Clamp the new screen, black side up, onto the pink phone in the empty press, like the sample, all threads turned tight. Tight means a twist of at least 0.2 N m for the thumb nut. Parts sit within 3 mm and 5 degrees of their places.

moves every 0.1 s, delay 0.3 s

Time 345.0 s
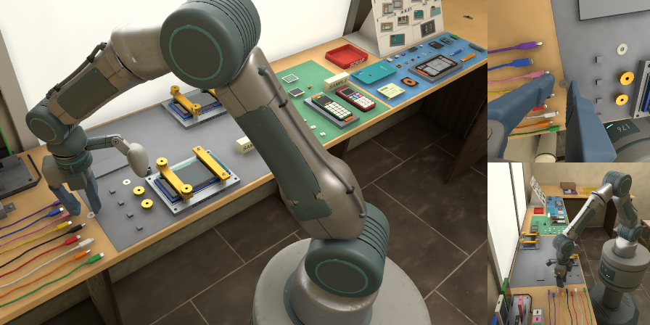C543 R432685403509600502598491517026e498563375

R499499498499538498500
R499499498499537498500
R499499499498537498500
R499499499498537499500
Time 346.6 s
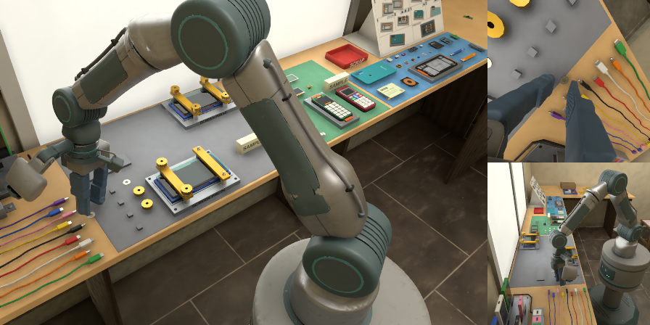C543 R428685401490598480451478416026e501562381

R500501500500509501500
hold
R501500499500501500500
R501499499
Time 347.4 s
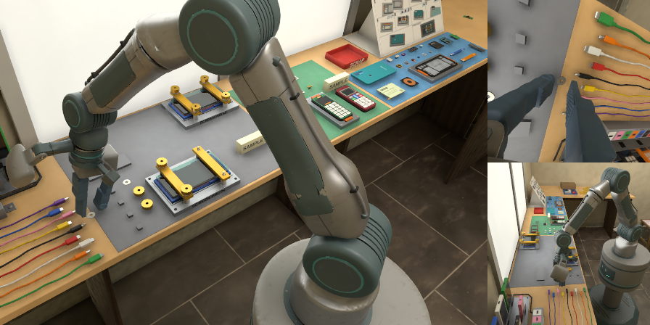C543 R427685401482597485423476440026e504560379

R502502500500500500487
R502505501
R502507501
R501506500
R501504500
R501503500
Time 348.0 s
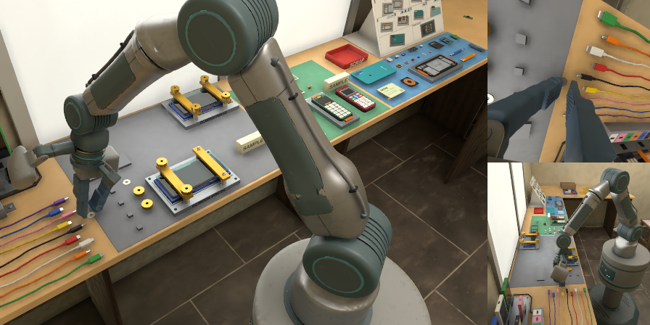C543 R427687401482597485423476440013e503560380

R502502501
R503501501
R505499503
R506499503
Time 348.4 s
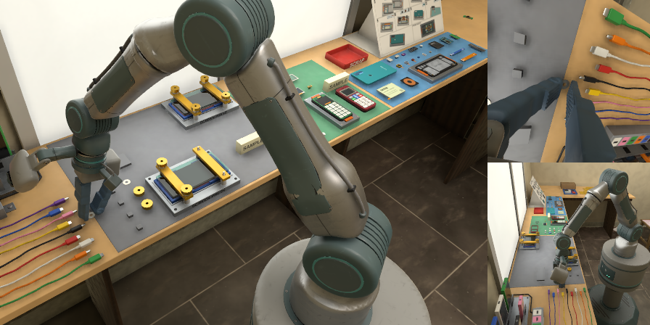C543 R428690401482597485423476440013e502561381

R506499503
R505499503501500500500
R503499502503500497500
R502500501505500494500
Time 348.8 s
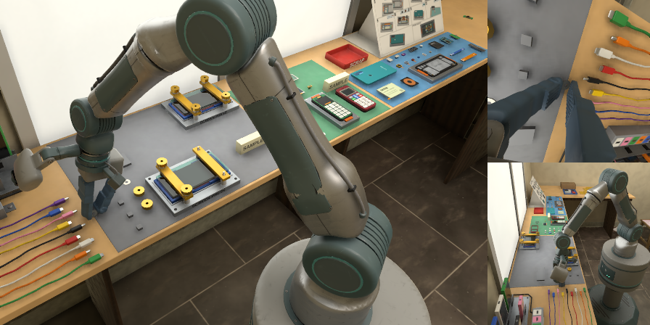C543 R429690403482597485424476440013e503561381

R502500500506499491500
R502500500507499489500
R502500500506500491500
R502500500505500494500
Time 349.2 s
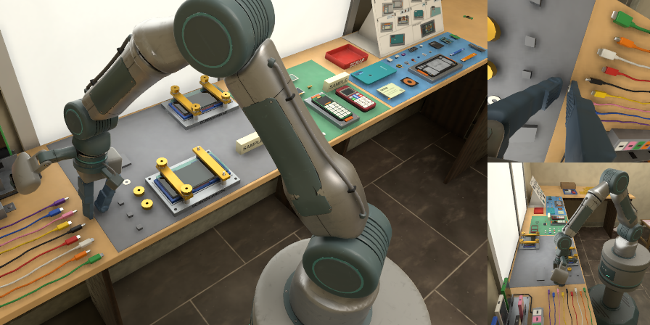C543 R430690403487599490423484439013e502561380

hold
R502499500500500499500
R501499500
R500499499
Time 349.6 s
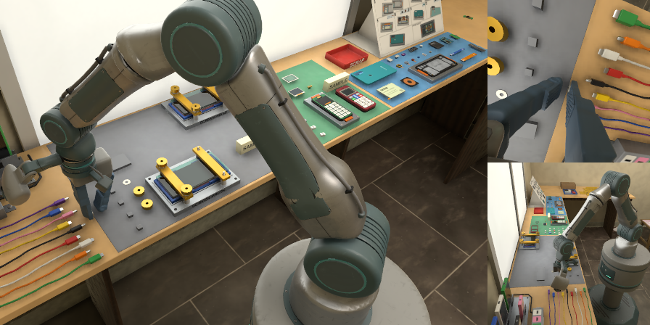C543 R430690403499600499422499438013e499563377

R499499498
R498498498
R499495498
R500493499
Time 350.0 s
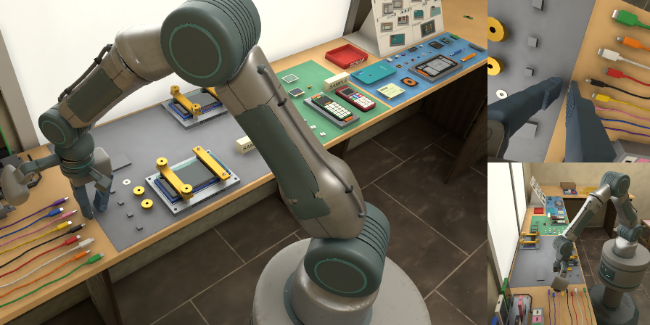C543 R430690403499600498422499438013e498563377

R500494499
hold
hold
hold
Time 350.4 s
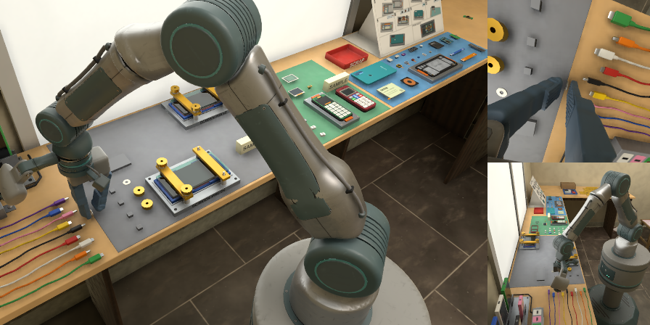C543 R429688402499600498422498438013e498563377

R501493500
R501487500
R501486500
R501489500500502500513
R501494500499510501500
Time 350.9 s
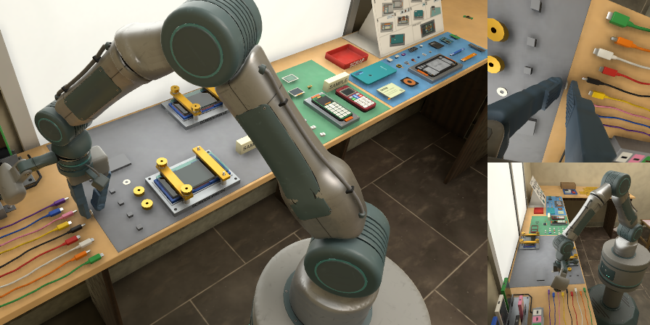C543 R429688402499600498422499438013e499562376

R500497500499519503500
R501499501499528504500
R501499502499534505500
R501499502499537505500
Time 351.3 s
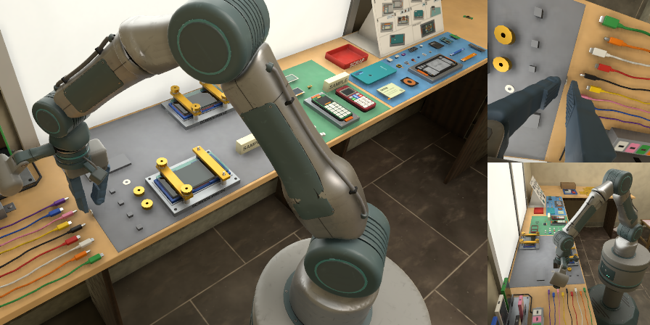C543 R429683402499600498418498443024e501561376

R500498502500538506500
R500498502501537506500
R501498502501537506500
R501499502502537505500
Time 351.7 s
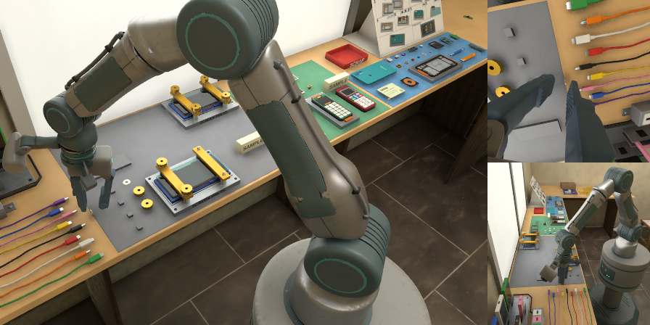C543 R429683403491600499401491488026e504559375

R501499502503537504500
R501499502504534504500
R502499502503529503500
R502498502502520502500
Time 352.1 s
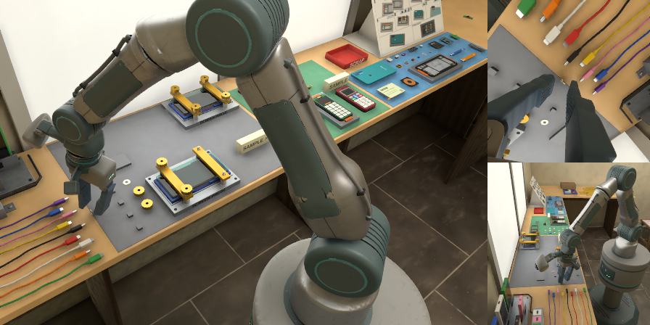C543 R429683404484599506408483536026e507557373

R501499501502511501500
hold
R501499500
hold
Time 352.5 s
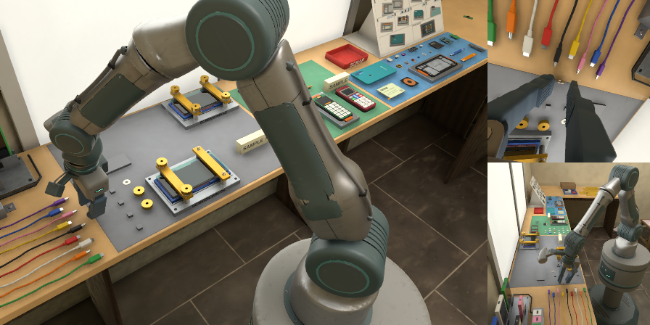C543 R429683405484597518437476574026e506556371

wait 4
R501502499500500500495
R502506497
R502508497
R501508499
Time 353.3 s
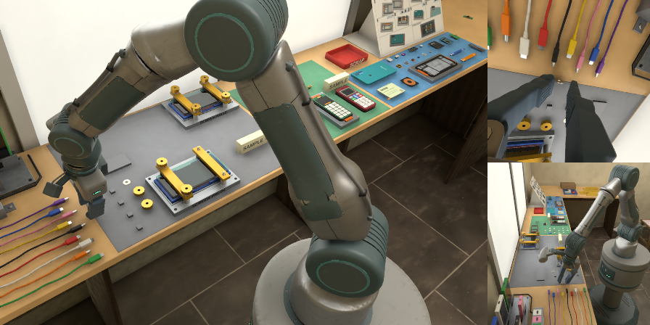C543 R429683405485597520439475576026e506556370

R501507500
R501506500
R501504499
R501502499500501500497
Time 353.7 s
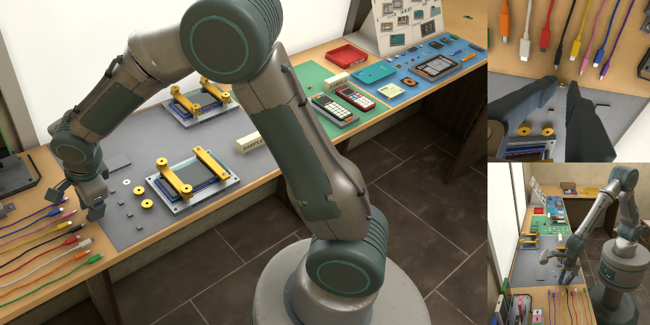C543 R429686404485597520439475576021e504557370

R501501499
R501501500
hold
hold
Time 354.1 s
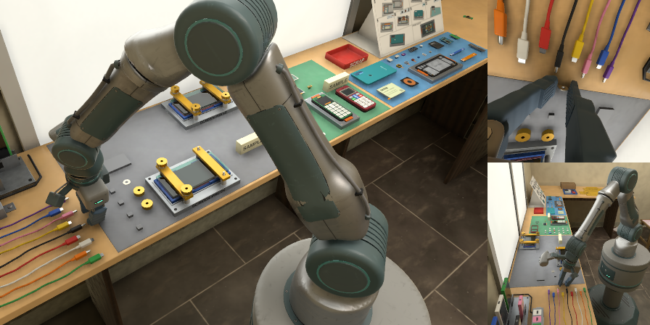C543 R429689404485597520440475576021e503558371

hold
R501499499500500501497
hold
hold
R501499500
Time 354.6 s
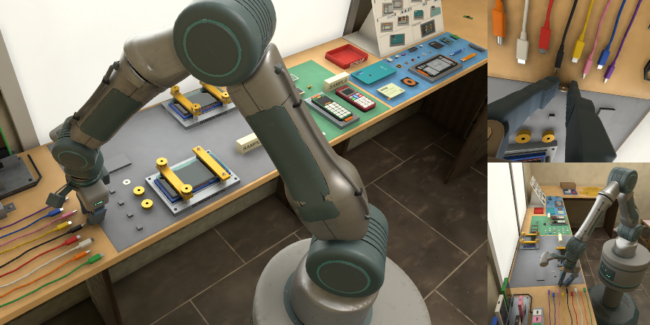C543 R429689404485597520440475576018e503558371

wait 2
R502492501
R506486503
R517486509501499500500
R528492516502499501500
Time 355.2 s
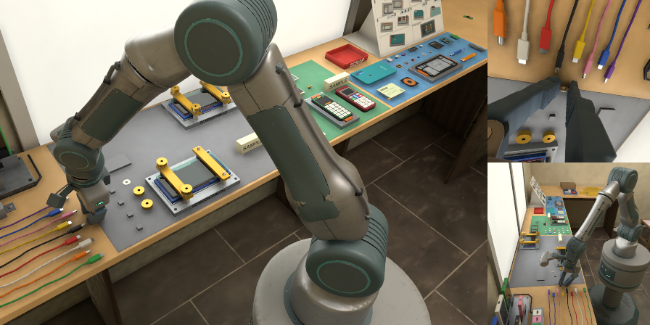C543 R429689404485597520440475576016e503558371

R531496518502500501500
R528498517502501501500
R519500511
R511501505
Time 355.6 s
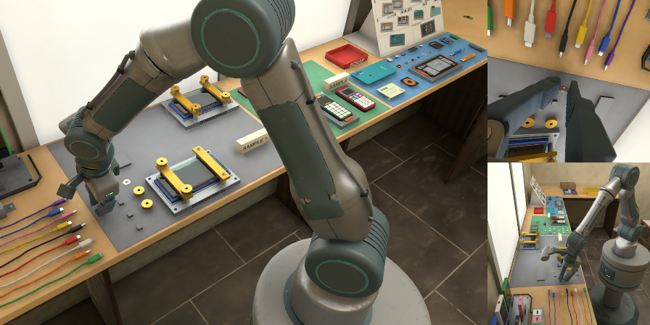C543 R434685407484597521440474575016e509555371

R505501502500500500500
hold
hold
hold
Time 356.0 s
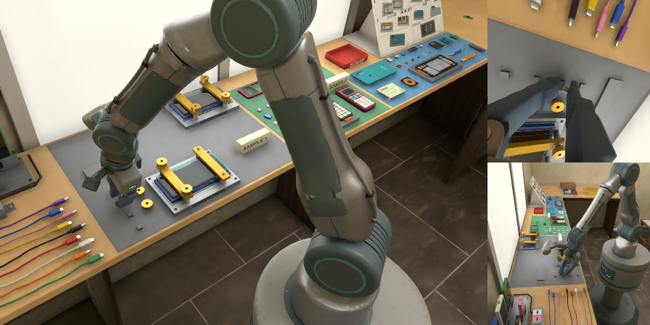C543 R444685414483596522441472575016e514553373

hold
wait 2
R499501499
R499502499
R499502499
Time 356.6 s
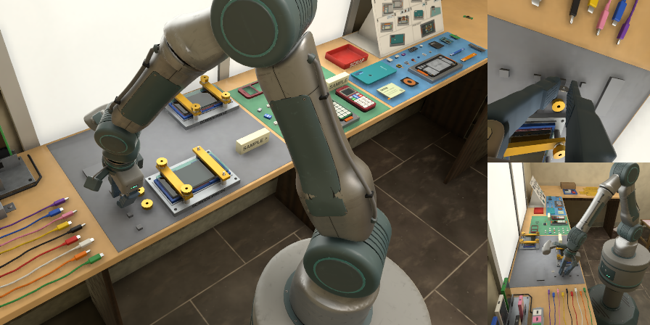C543 R444685414483596522441472575016e514553373

R500502499
R499501498
R498500497
R497500497
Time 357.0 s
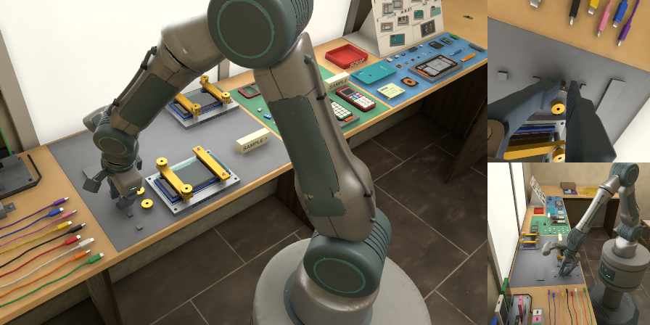C543 R443686414483596522441472575016e513553373

R497501498
R498502498
R499502498
R501502500
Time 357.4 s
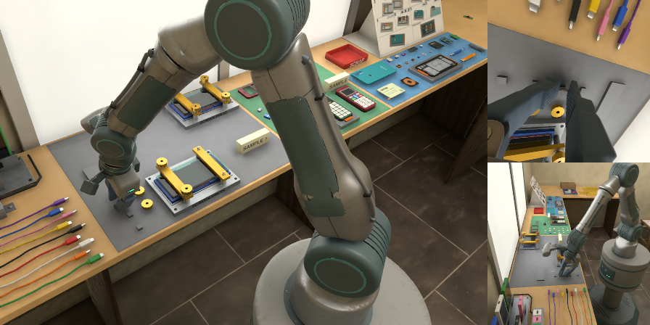C543 R442687413483596522441472575016e512553373

R503502501
R504502502
R504502502
R505503502
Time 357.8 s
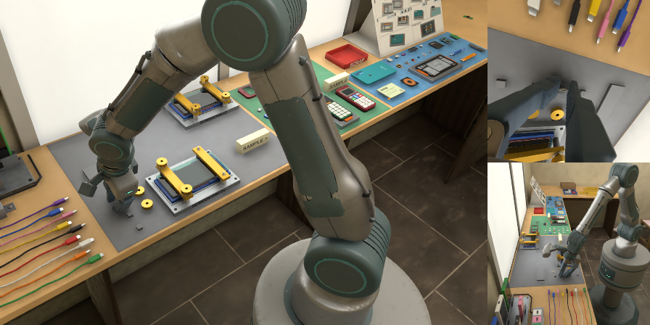C543 R441687412482596522441472575016e511554373

R505503502
R504502502501500500497
hold
hold
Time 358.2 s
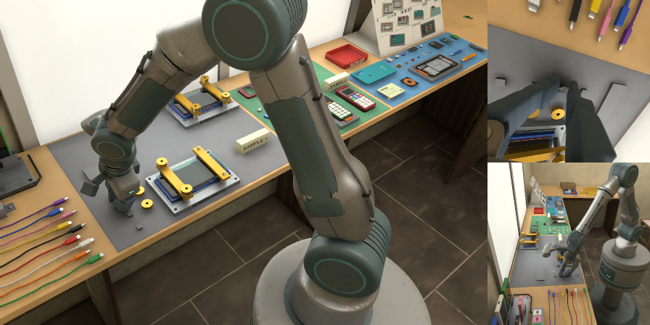C543 R442688413482596522441472575017e511554373

R501498500500500500505
R500497500
R500497501
R500497500
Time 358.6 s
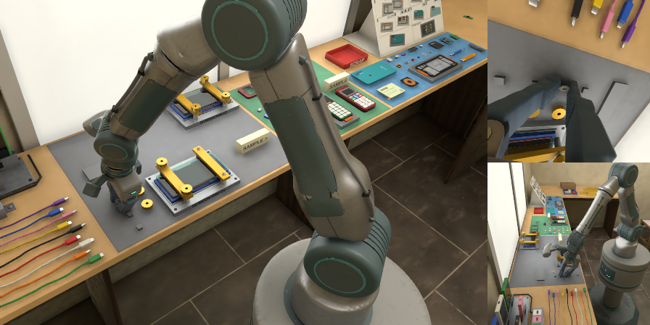C543 R443689413482596523441471575016e511554373

hold
hold
R501499500
hold
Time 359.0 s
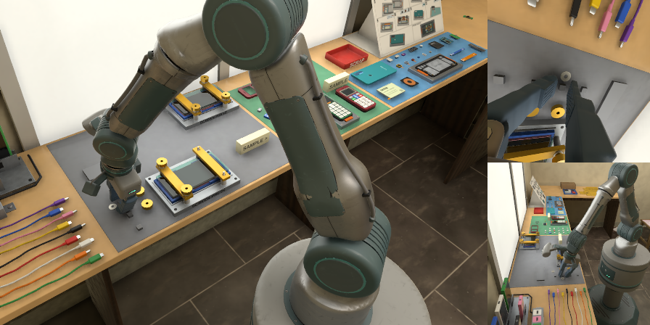C543 R443688413482596523441471575021e512554373

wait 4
R500498500
R500497501500500500509
R501492500
R501487499
R501486498
R501489499
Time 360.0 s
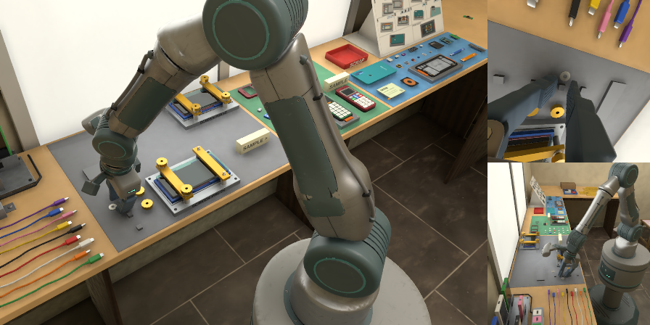C543 R442688413482596523441471575021e512554373

hold
hold
R501499500
hold
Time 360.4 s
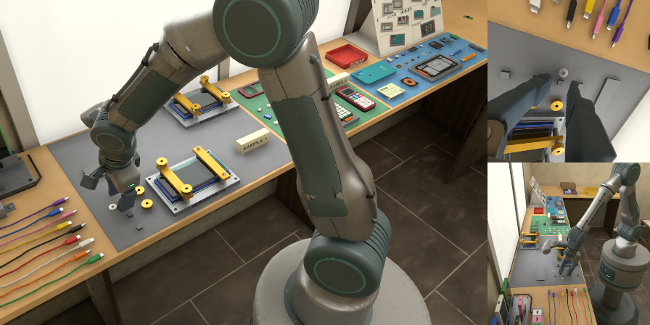C543 R443683413482596523441471575030e515552372

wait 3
R501495500
R501492499500498500496
R500493498499491500500
R500497498499483499500
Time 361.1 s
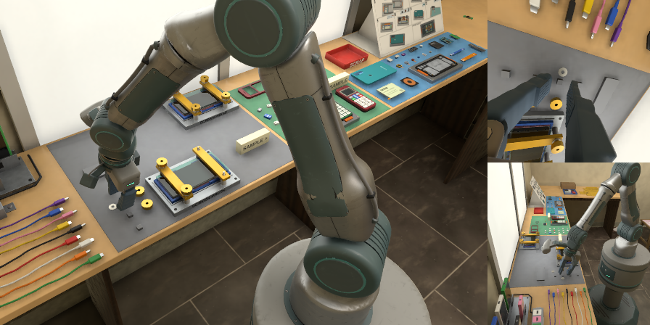C543 R443682413482596523441471575030e515552372

R499499497499474499500
R499499495498466499500
R499499495498463498500
R499499496499462498500
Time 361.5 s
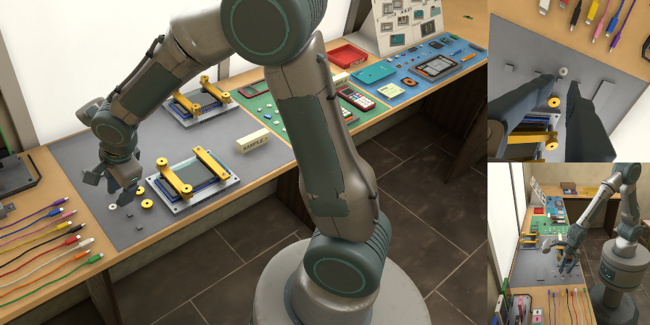C543 R443680413480596520431472567026e517551372

R500499495499462498500
R501499495500462498500
R501499495500462498500
R500498495500462498500
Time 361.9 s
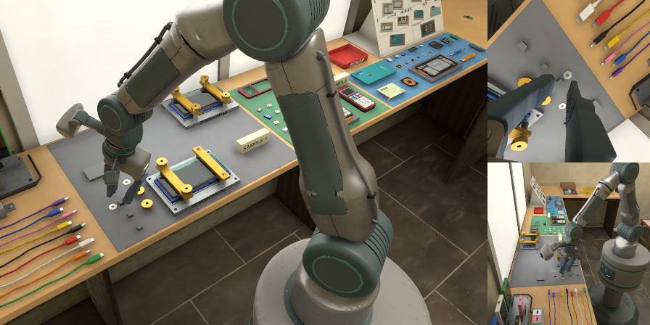C543 R442681411477597508408476530026e518551375

R500499495500463498500
R501499496501463498500
R501499496501462498500
R502499496502462498500
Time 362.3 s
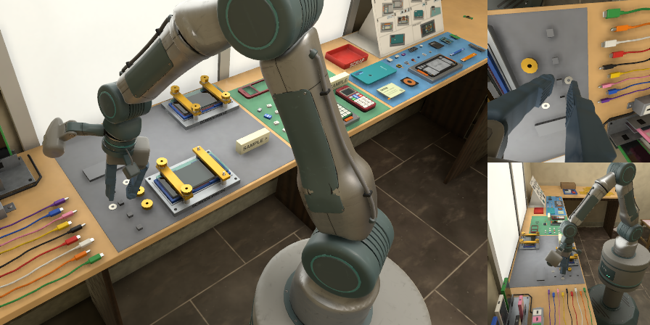C543 R442680409480598493407479469026e516553378

R502499496502463498500
R501499496502463498500
R501499497502463499500
R501499497502463500500
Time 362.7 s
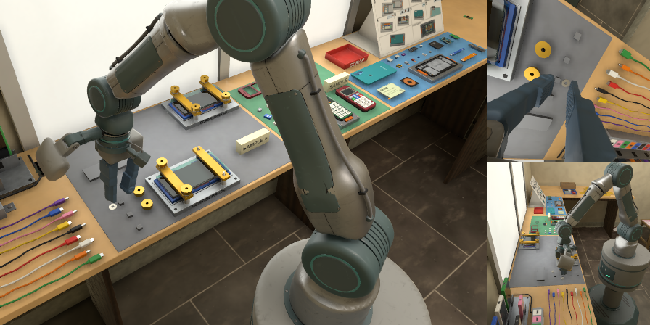C543 R442681408490599487438483423026e512555380

R502499497502463500500
R501499497503463500500
R500499498503463500500
R501499498503464500500
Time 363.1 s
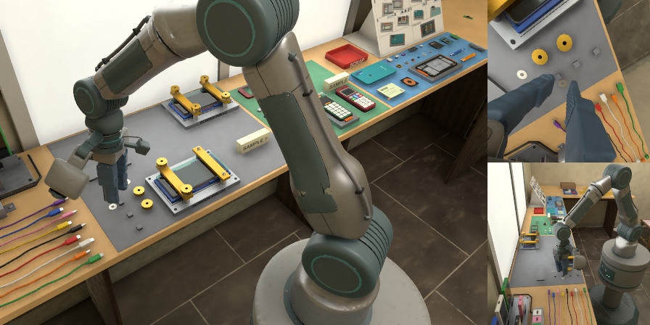C543 R442681406499599487488486402026e509557380

R501499498502464501500
R500500497502464502500
R500507498502467502500
R501513498502472501500
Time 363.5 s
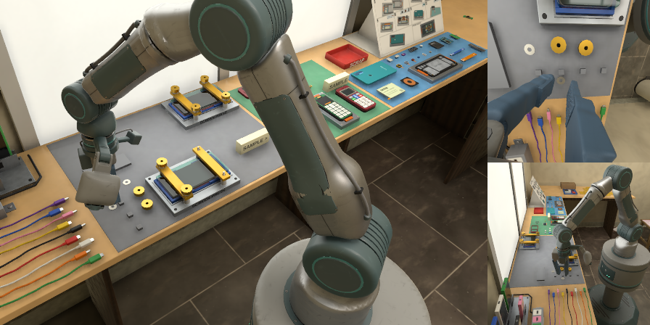C543 R443681406505600492543490410026e507557378

R500511499501482501500
R500505499500491500500
R501501500500497500500
hold
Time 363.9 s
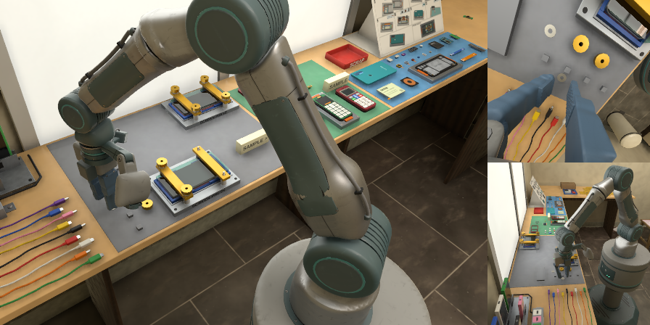C543 R442683405505600496578494437026e506558377

hold
R501499499
hold
hold
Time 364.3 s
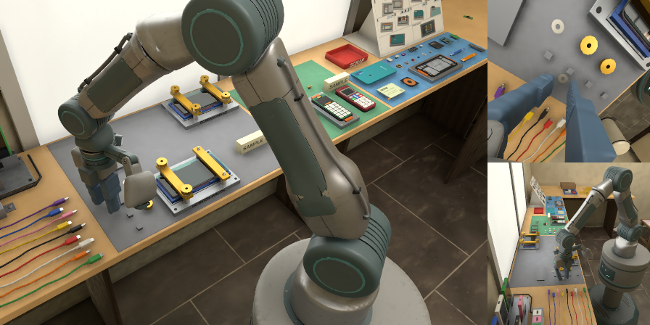C543 R442686405505600497585494448026e505558377

hold
R500500501500500500483
R499502501
R500504501
R500504500
R501504500
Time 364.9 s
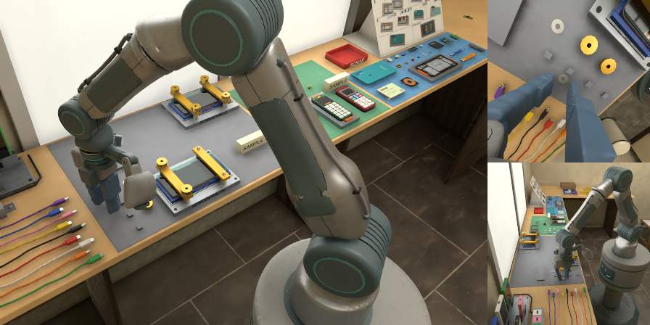C543 R442686405505600497585494448022e505559377

R501504500
R501503500
R500501500
R498500501
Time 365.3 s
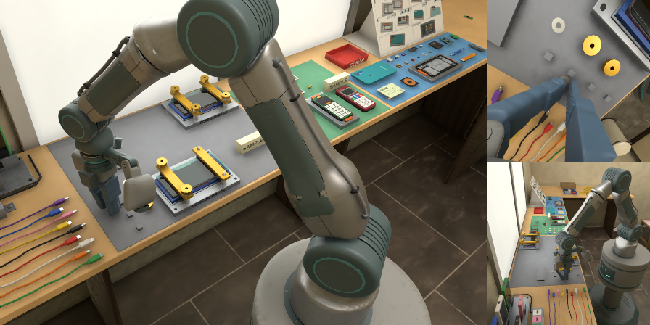C543 R442688405505600497585494448008e503560378

R496500503
R491500506
R487500509
R486500509
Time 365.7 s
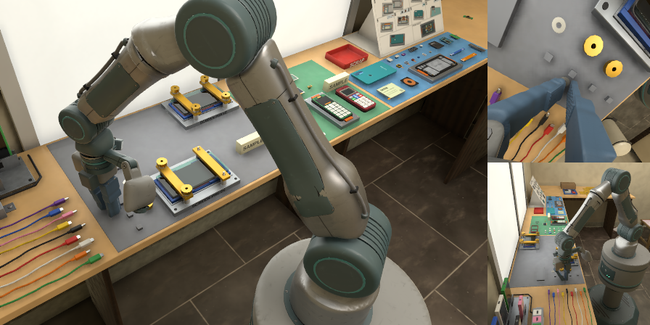C543 R442689405506600497585493448008e503560378

R487500509
R486500510
R487499510
R488499508
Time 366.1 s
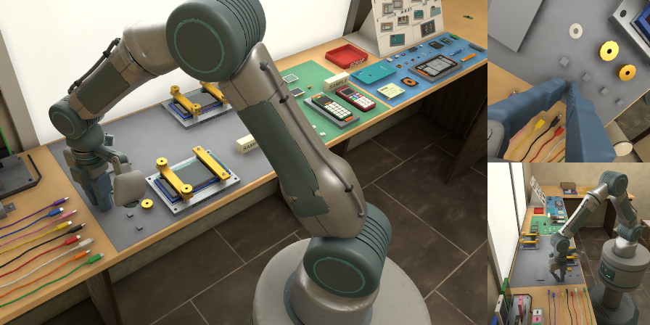C543 R437689408506600497585493448008e499563380

R490500507
R494499504
R497499502
hold
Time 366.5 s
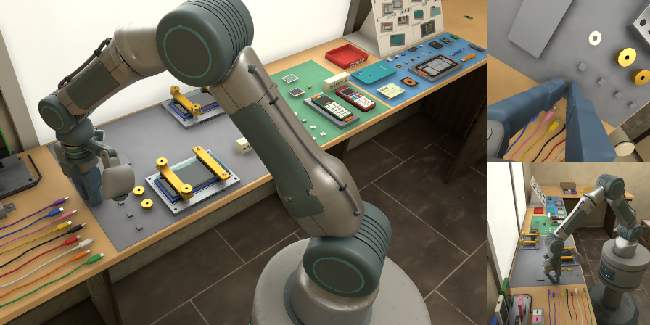C543 R430689412506600497585493448008e496567382

R501499500
R502498499
R503496499
hold
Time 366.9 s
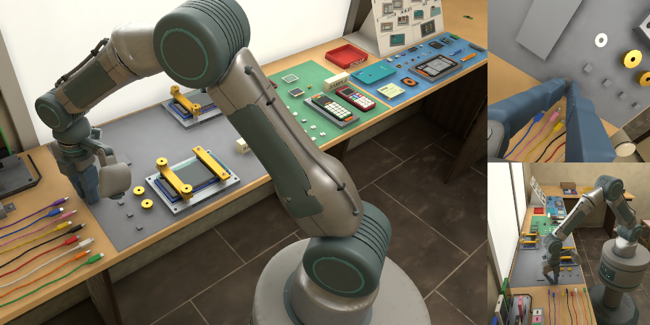C543 R428689413505600497585494448008e495568383

hold
R501499499
hold
hold
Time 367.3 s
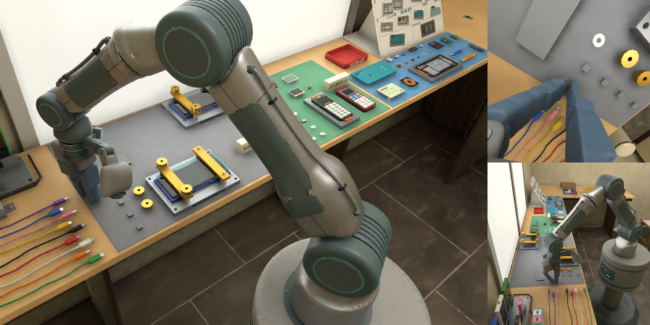C543 R429688413505600497585494448008e495567382

hold
R501493500500498500518
R501488501500494500500
R502490503500482501500
R503496504500470501500
R503499505500463500500
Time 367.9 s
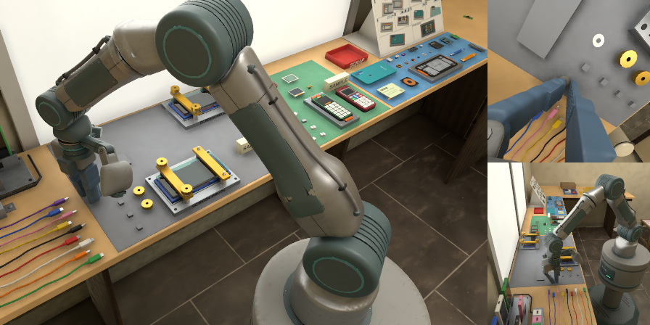C543 R429688413505600497586494449008e496567382

R503499506501460500500
R503499507501459500500
R503499506500460500500
R502499505500463500500
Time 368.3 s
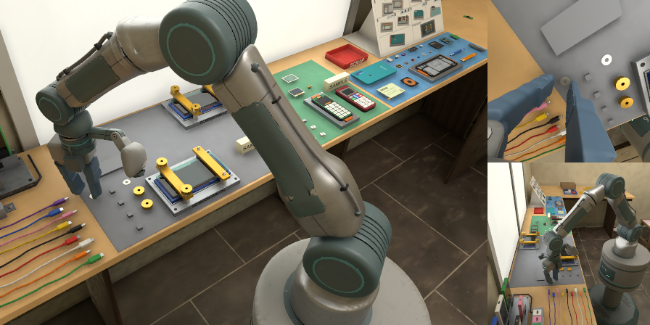C543 R430685415506600499599494486026e497566382

R502499505500468500500
R502499503501479500500
R502499501501489500500
R501498500500495500500
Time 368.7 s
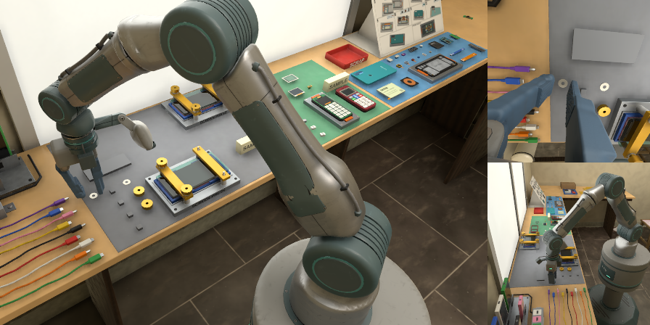C543 R430686418505600502587495549026e497566382

hold
hold
hold
R501499499
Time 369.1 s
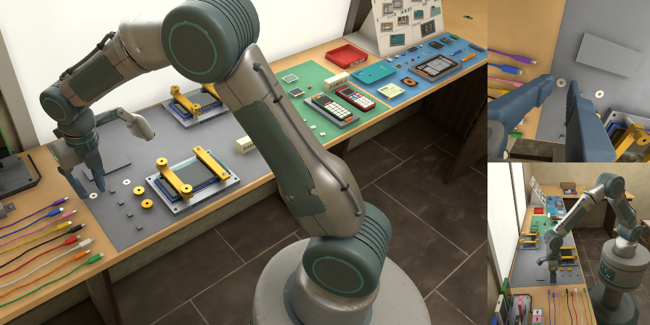C543 R431685418505600503578494563026e498565382

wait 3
R499501498500501501483
R498503498
R499505498500500500500
R500505499
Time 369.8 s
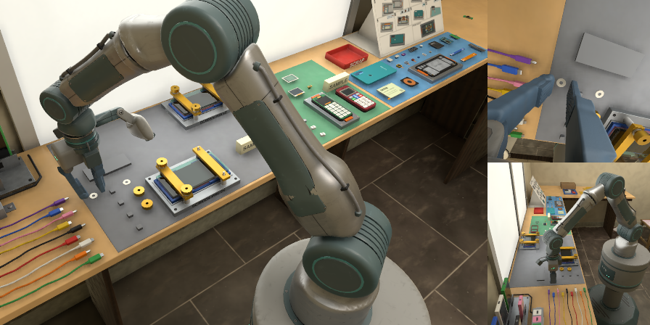C543 R430686418505600503578494562026e498565382

R501504500
R501503500
R501502500
R501501499
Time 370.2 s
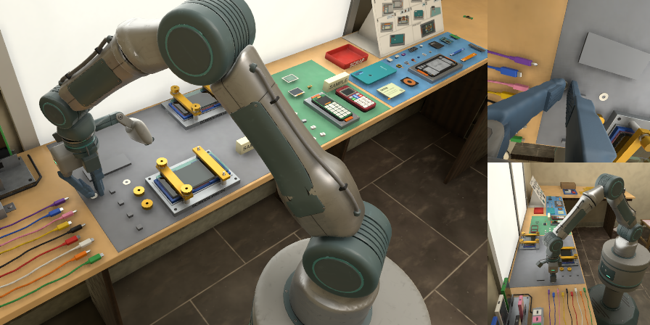C543 R430688418505600503578495562008e496566383

R499500498
R496500496
R492500493
R489500491
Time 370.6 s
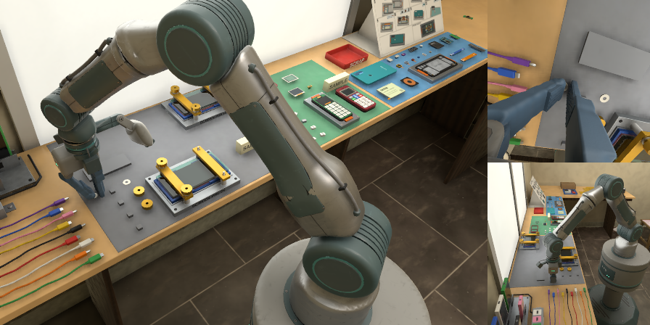C543 R430689418504600503578495562008e496567383

R489500491
R491500492
R494500494
hold
